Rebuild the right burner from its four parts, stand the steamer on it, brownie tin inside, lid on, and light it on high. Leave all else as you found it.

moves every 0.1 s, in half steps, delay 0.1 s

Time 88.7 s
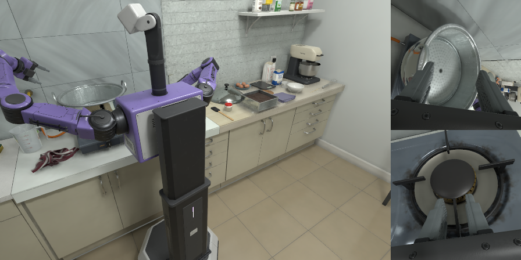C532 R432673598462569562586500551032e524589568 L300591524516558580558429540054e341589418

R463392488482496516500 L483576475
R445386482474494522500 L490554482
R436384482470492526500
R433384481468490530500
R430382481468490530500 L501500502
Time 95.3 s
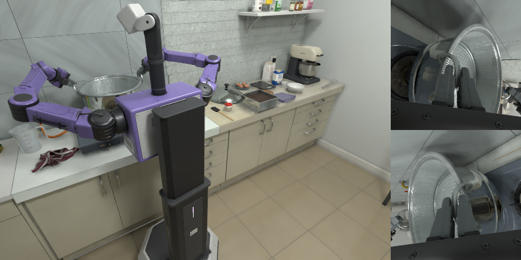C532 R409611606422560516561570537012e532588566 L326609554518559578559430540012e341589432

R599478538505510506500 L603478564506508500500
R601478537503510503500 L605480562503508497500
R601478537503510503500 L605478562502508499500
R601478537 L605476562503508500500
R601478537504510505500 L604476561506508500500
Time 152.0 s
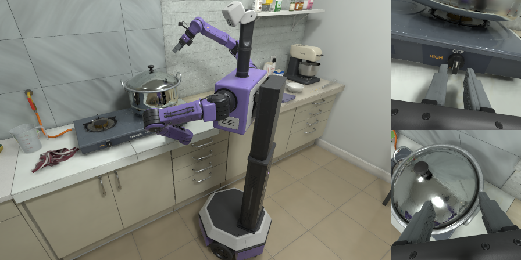C532 R467578625433572518526500597070e575578637 L456689556450524584586500551028e454619457

L485506526
R502500499 L490504516
hold
hold
hold
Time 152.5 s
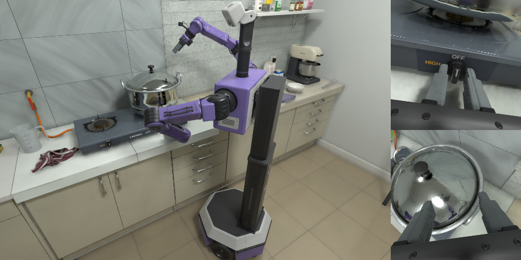C532 R467578625433572518526500597070e575578637 L454691561451524584586500551028e454620460

L500500500500500500497
hold
L500500500500500500497
hold
L500500500500500500497
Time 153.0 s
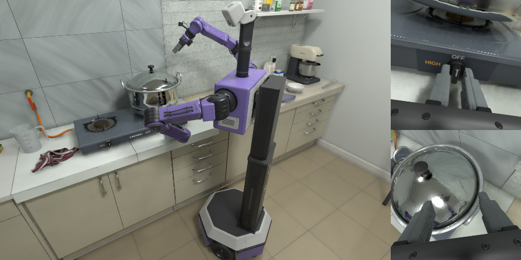C532 R467578625433572518526500597070e575578637 L454691561451524584586500551021e454620460

hold
L500500500500500500497
hold
L500500500500500500497
hold
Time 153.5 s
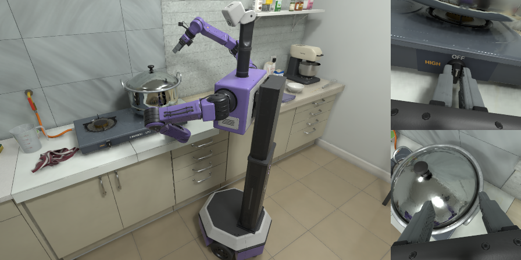C532 R467578625433572518526500597070e575578637 L454691561451524583586500551012e454620460

L500500500500500500497
hold
L500500500500500500497
hold
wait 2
L500500500514492477500
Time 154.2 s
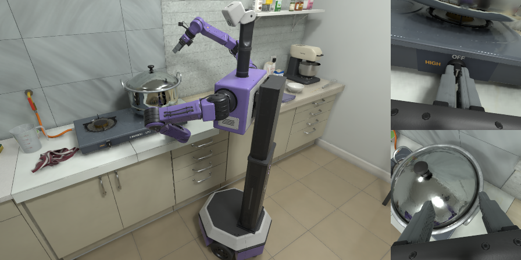C532 R467578625433572518526500597070e575578637 L454691561450524583586500551010e454620460

L500500500529486451500
L500500500538482435507
L500500500541480432500
L500500500541478432500
L502500499541478432500
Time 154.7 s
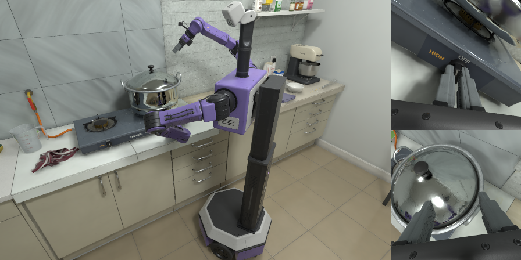C532 R467578625433572518526500597070e575578637 L454691561451524584568450554011e455624456

L502498499540478430507
R500500500 L502498499541478432500
L500498497537482439500
L502498499533484447500e513530473
L504498502529486451507e535566446
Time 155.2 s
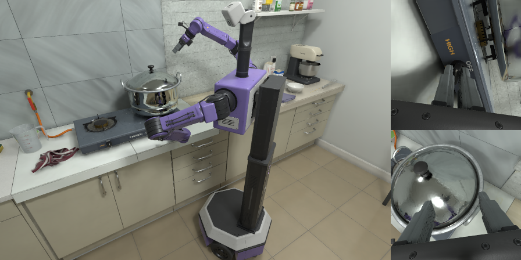C532 R467578625433572518526500597070e575578637 L454691561451524584524411540012e457629451

L504498502529486454500e566606421
L503498500528488457500e594624416
L503496497525488459500e604616430
L500498494516490473500e578576456
hold
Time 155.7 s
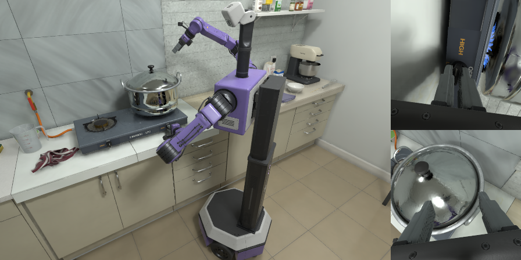C532 R467578625433572518526500597070e575578637 L454691561451524584489403522013e474652436

L502498496503498497500
hold
hold
L502498499500500500500
hold
hold
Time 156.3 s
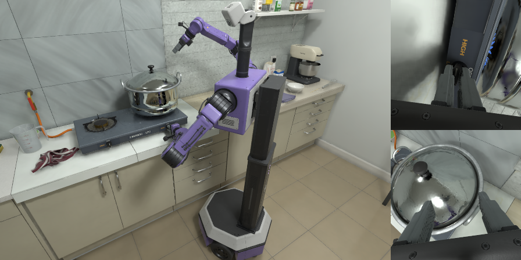C532 R467578625433572518526500597070e575578637 L454691561451523584488403520012e476653435

hold
L500500500500500500500
hold
hold
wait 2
L502500499500500500511
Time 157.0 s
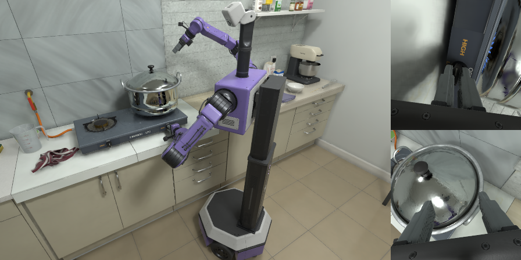C532 R467578625433572518526500597070e575578637 L454691561451523584488403520012e476653435

hold
hold
L500500500
L506496489498500501500
L518490469
L532478445
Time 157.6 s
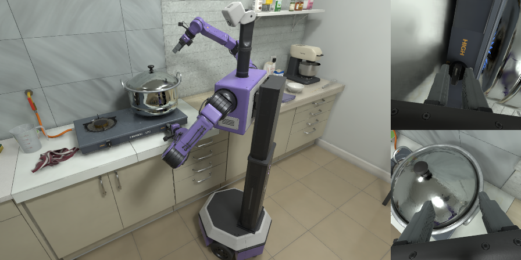C532 R467578625433572518526500597070e575578637 L454690560451523584488403520023e477653433

L541464432
L545452424500498500500
L548442421
L540448436
L524468463
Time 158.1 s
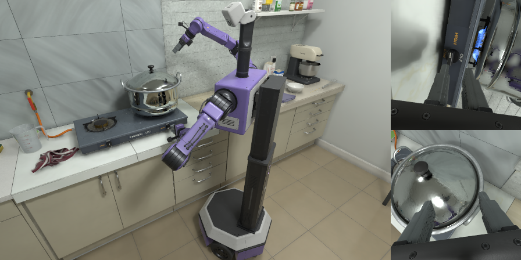C532 R467578625433572518526500597070e575578637 L464681544450524583488403521023e480641418

hold
hold
L500500500
hold
hold
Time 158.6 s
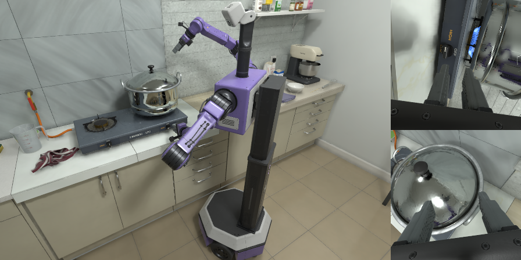C532 R467578625433572518526500597070e575578637 L466679541450524583488403520023e480640417

hold
hold
hold
hold
hold
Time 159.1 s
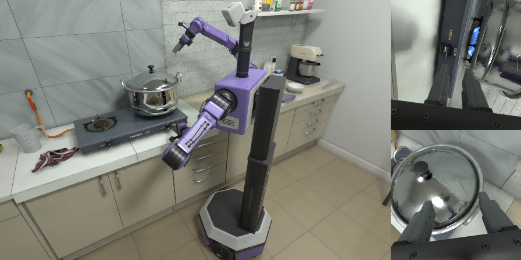C532 R467578625433572518526500597070e575578637 L466679541450524583488403520023e480640416

hold
hold
hold
hold
hold
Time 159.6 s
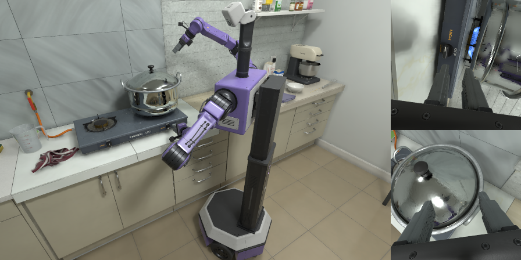C532 R467578625433572518526500597070e575578637 L466679541450524583488403520023e480640417

done
